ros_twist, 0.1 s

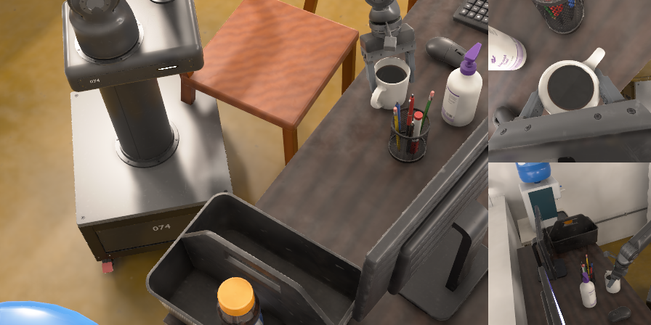R 363 628 66, 44 5 -90, 11 -99 0, 78. Camera 1439 243 1467, -55 2 -83, 16 98 -9

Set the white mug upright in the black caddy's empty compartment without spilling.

twist: {linear: {x: 0.002, y: -0.023, z: 0.120}, angular: {x: 0.00, y: 0.00, z: 0.00}}
gripper: {position: 0.068}
